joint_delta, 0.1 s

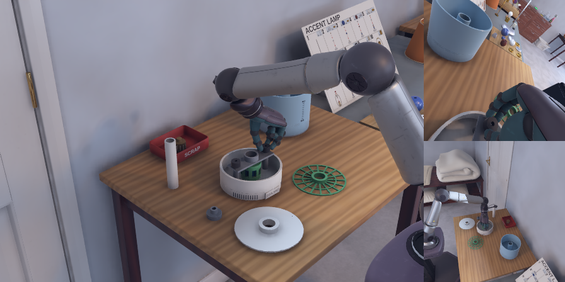R joints -29 34 -22 80 -22 83 118, 548 10 96, 2 0 -100, -24 -97 -1, 15, tips 13 31 124, 24 60 124, 5 62 125, -10 43 56, -22 42 51. Torso joints 487. Base. Camera -273 967 867, 63 -59 -52, -69 -72 -2

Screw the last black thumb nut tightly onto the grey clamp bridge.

R554606460339672712727485t505522492i498493497m501491496r500500500l501499500 B500500500
